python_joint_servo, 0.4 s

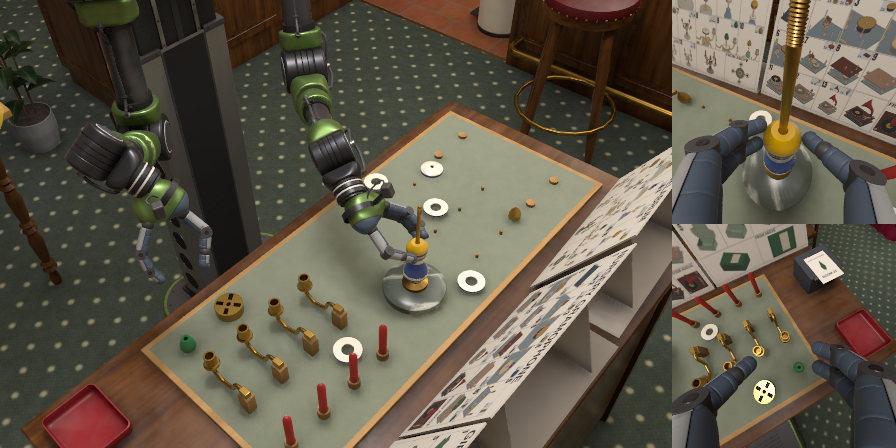R joints 41 -5 136 50 -104 85, 445 -397 239, 53 -23 -82, -40 -92 0, 60, tips 0 -39 145, 12 38 147, -12 38 147. L joints -35 12 90 -19 -38 133, 658 -29 149, 77 33 -54, 40 -92 0, 40, tips 0 29 146, 12 -27 146, -12 -30 147. Torso joints 718. Base. Camera 1182 -725 1112, -50 48 -72, 72 70 -4
right.servo_j([0.713, -0.082, 2.380, 0.875, -1.821, 1.480])
right.gripper.move(0.060)
right.move_thumb(0.000, -0.039, 0.145)
right.move_index(0.012, 0.038, 0.147)
right.move_middle(-0.012, 0.038, 0.147)
left.servo_j([-0.602, 0.205, 1.565, -0.333, -0.668, 2.324])
left.gripper.move(0.040)
left.move_thumb(0.000, 0.029, 0.146)
left.move_index(0.012, -0.027, 0.146)
left.move_middle(-0.012, -0.030, 0.147)
torso.move(0.718)
base.move(0.000, 0.000, 0.000)

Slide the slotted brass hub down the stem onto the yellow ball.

right.servo_j([0.703, -0.104, 2.357, 0.872, -1.825, 1.452])
right.gripper.move(0.067)
right.move_thumb(0.000, -0.043, 0.145)
right.move_index(0.012, 0.042, 0.147)
right.move_middle(-0.012, 0.042, 0.147)
left.servo_j([-0.641, 0.179, 1.625, -0.371, -0.712, 2.362])
left.gripper.move(0.051)
left.move_thumb(0.000, 0.034, 0.146)
left.move_index(0.012, -0.033, 0.146)
left.move_middle(-0.012, -0.034, 0.147)
